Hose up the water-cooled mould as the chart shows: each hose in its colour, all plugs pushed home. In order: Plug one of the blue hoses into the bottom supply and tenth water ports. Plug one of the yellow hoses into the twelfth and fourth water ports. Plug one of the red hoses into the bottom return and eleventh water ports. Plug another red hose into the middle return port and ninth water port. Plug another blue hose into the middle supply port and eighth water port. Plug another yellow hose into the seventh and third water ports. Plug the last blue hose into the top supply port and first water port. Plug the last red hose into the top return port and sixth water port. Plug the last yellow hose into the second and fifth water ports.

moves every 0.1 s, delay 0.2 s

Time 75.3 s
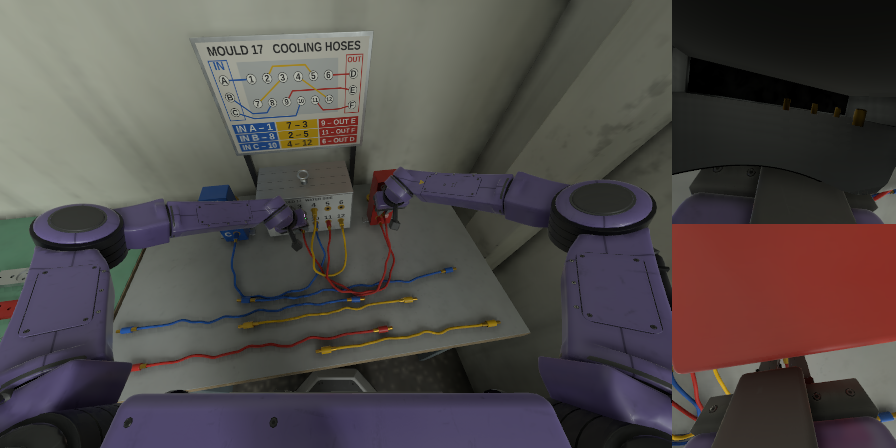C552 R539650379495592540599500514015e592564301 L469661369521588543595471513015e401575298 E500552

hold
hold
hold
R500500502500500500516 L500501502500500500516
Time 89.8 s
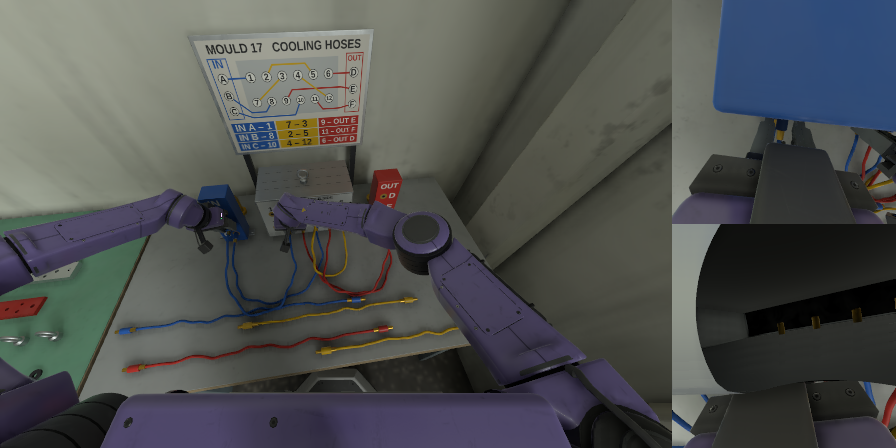C552 R458661367479590537597517514015e537585303 L411648359511590543598483512027e372566265 E500552

L501504497497497500500
L501503498
hold
hold
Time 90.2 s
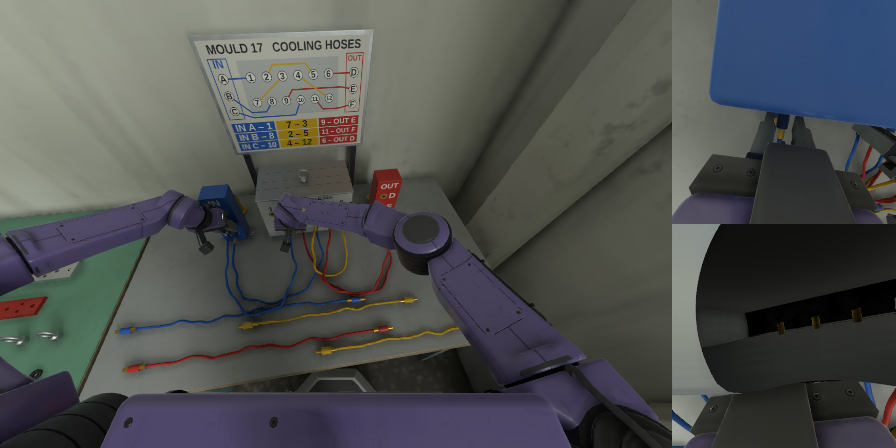C552 R458661367479590537597517514015e537585304 L412649358510590542598483513027e373565266 E500552

hold
L500500500500500500473
hold
hold
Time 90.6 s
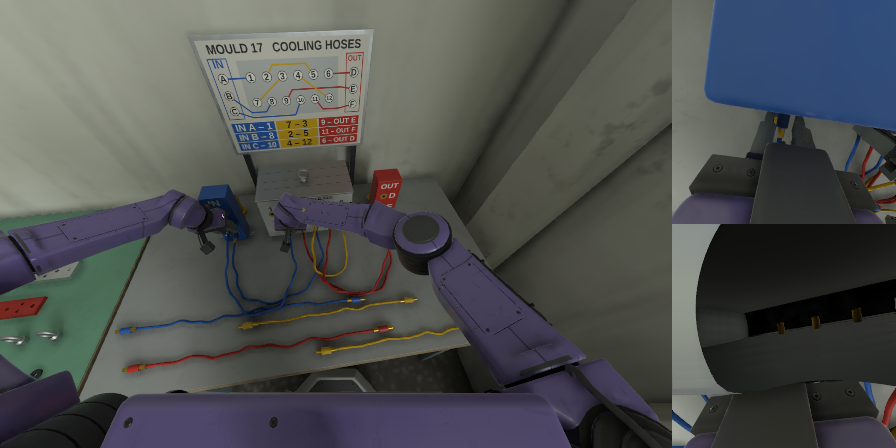C552 R458661367479590537597517514015e537585304 L412649358510591541597483515027e373565266 E500552

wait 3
L499500503
L499501507
L498501511
L498501513
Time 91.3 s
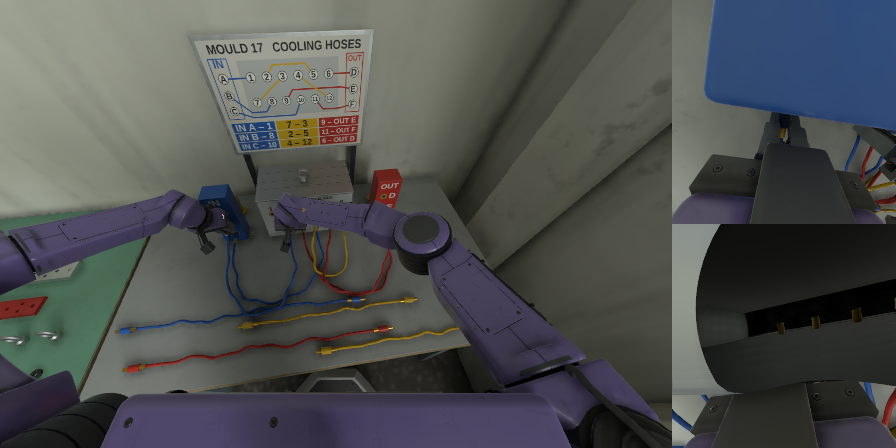C552 R458661367479590537598517514015e537585304 L412649358510591541597483515015e373565267 E500552

L498501514
L497501515
hold
R499500501 L498501511
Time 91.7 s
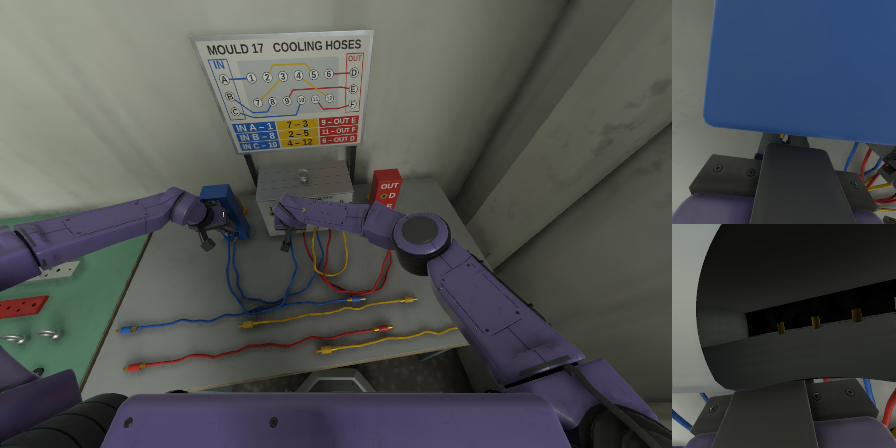C552 R458661368479590538598517514015e537586304 L412649360510591540597483515015e374565269 E500552

L499501510
L499501506
L500501503503500500500
L500501500
R499500501 L500501500
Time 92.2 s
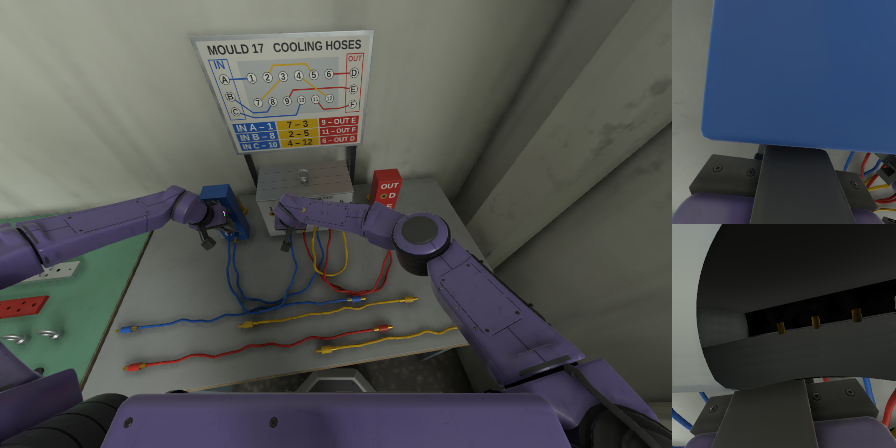C552 R458661368479590538598517514015e537586304 L412649361510592539597483515015e375565270 E500552

L500501502
hold
hold
hold
